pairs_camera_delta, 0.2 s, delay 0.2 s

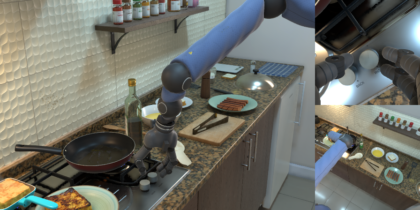R -17 221 1286, -21 84 50, 93 1 37, 44, tips 0 -34 176, 15 32 179, -15 33 178. Base. Camera 1620, -1 -93 -36

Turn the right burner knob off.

position x=+1 y=+14 z=+6 rotation rx=-0.1 ry=-0.6 rz=+0.1 grip=-1 thumb thumb_x=+0 thumb_y=+0 thumb_z=+0 index index_x=+0 index_y=+0 index_z=+0 middle middle_x=+0 middle_y=+0 middle_z=+1 | base forward=+0 left=+0 turn_left=+0.0
